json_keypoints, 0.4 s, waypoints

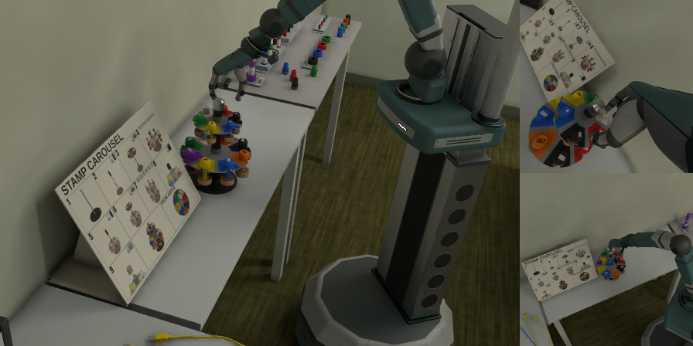R 601 -88 266, 0 0 -100, 98 -19 0, 31, tips 15 15 124, 14 79 125, 7 43 74. Base. Camera 1073 1408 1071, -31 -77 -55, -95 31 9
{"arm": {"points": [600.8, -88.8, 386.2, 575.6, -83.5, 266.2, 625.9, -93.4, 266.2], "thumb": [14.5, 14.7, 124.2], "index": [14.1, 78.7, 124.8], "middle": [6.6, 43.1, 74.2]}, "base": [0.0, 0.0, 0.000]}

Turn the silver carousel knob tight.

{"arm": {"points": [617.7, -59.7, 386.5, 593.0, -56.3, 266.5, 642.8, -63.0, 266.6], "thumb": [14.6, 14.8, 124.2], "index": [15.3, 77.6, 125.6], "middle": [6.6, 43.1, 74.3]}}
